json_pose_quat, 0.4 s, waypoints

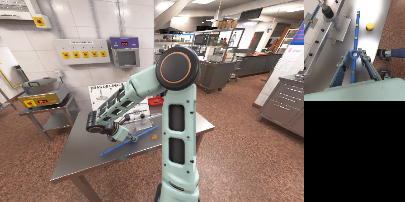R 414 -28 45, 19 -51 -84, -93 -36 1, 32. Base. Camera -3 88 552, 73 -45 -51, -52 -85 0
{"arm": {"position": [0.414, -0.028, 0.045], "rotation": [0.165, 0.791, -0.542, 0.231], "gripper": 0.032}, "base": [0.000, 0.000, 0.000]}

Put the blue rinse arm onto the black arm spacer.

{"arm": {"position": [0.450, -0.071, 0.112], "rotation": [0.176, 0.764, -0.579, 0.222], "gripper": 0.000}}
